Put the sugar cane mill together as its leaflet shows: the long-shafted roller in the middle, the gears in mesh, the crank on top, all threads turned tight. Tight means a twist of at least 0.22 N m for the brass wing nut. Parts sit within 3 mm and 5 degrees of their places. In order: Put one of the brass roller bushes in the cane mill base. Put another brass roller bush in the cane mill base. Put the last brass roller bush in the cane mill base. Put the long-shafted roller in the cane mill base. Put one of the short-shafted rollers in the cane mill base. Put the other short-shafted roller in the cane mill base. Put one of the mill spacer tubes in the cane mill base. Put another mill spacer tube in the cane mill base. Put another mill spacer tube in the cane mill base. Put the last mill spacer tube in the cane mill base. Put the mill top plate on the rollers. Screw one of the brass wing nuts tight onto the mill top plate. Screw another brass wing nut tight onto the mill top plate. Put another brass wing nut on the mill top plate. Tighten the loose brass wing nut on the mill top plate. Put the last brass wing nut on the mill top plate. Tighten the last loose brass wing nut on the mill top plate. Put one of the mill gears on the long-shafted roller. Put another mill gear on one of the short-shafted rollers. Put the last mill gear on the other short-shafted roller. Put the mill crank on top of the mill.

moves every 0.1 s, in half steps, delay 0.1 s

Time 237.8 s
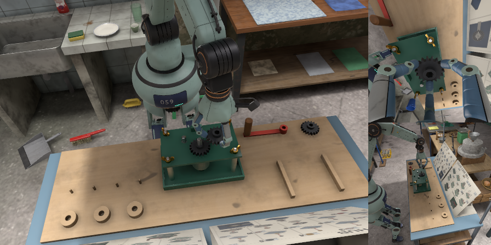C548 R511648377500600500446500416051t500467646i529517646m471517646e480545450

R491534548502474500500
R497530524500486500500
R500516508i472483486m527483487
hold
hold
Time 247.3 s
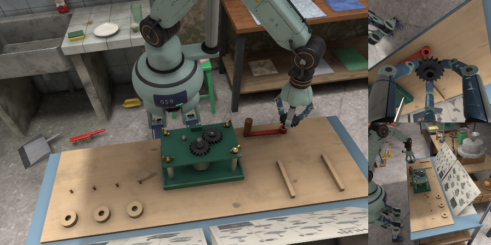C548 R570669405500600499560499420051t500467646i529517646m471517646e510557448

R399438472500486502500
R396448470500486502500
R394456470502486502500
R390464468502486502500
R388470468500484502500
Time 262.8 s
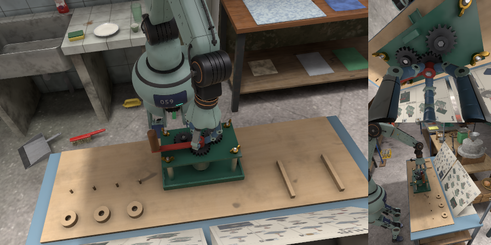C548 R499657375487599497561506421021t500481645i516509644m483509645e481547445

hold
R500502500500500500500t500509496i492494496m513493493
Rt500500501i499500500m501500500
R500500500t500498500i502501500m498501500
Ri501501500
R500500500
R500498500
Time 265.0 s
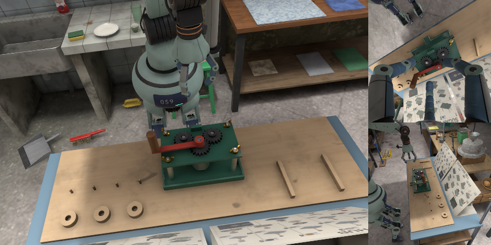C548 R496621397500600500562500421064t500460646i535520646m465520646e469535477

hold
hold
hold
hold
hold
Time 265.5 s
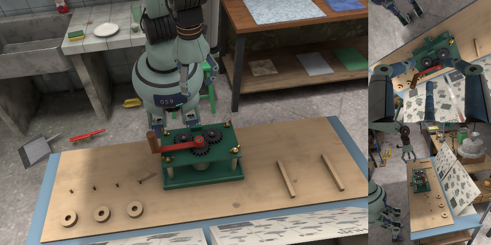C548 R496621397500600500562500421065t500460646i535520646m465520646e469535477

hold
hold
hold
hold
hold
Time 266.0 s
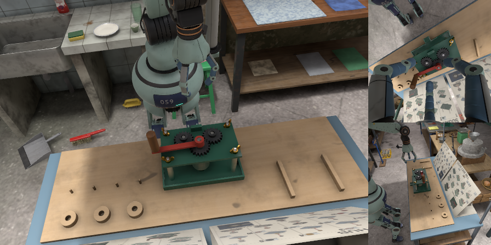C548 R496621397500600500562500421065t500460646i535520646m465520646e469535477

done
